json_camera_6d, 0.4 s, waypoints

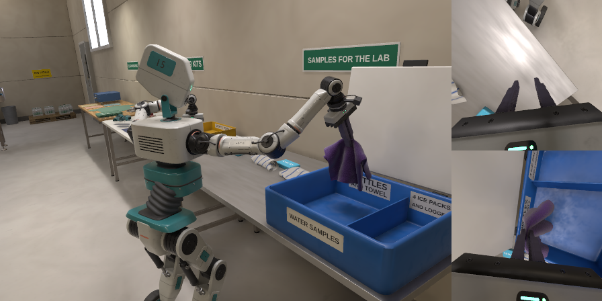R 491 -33 1293, 43 77 47, -73 60 -33, 9. L -195 -69 2086, 7 96 28, -100 5 7, 42. Base. Camera 687, -7 -96 -28
{"right": {"position": [0.491, -0.033, 1.293], "rotation": [0.532, 0.198, -0.823, -0.728, 0.603, -0.325], "gripper": 0.009}, "left": {"position": [-0.195, -0.069, 2.086], "rotation": [-0.056, 0.284, -0.957, -0.996, 0.048, 0.072], "gripper": 0.042}, "base": [0.000, 0.000, 0.000]}

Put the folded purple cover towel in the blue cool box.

{"right": {"position": [0.534, 0.058, 1.324], "rotation": [0.525, 0.204, -0.826, -0.717, 0.629, -0.300], "gripper": 0.005}, "left": {"position": [-0.195, -0.069, 2.086], "rotation": [-0.058, 0.286, -0.957, -0.996, 0.048, 0.074], "gripper": 0.042}, "base": [0.000, 0.000, 0.000]}
